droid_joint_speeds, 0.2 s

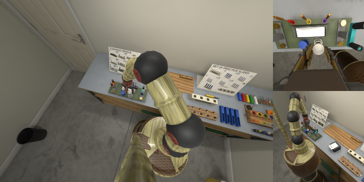R joints -50 20 39 95 0 26 47, 359 394 138, -1 -1 -100, 4 -100 1, 45. Torso joints 410. Base. Camera 30 217 1016, 37 12 -92, 31 -95 0

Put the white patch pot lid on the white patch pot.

[-0.01, 0.15, 0.07, -0.08, 0.01, -0.15, 0.00, 0.70, 0.000, 0.000, 0.000, 0.00]
